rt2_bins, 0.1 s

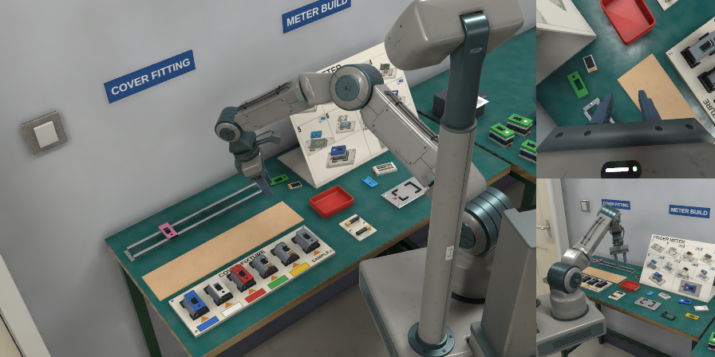R 516 360 78, -4 -33 -94, -99 14 0, 42. Base. Camera -796 545 1174, 77 -11 -63, -21 -98 -8

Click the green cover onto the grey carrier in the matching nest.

0 148 120 127 120 127 150 157 128 128 128
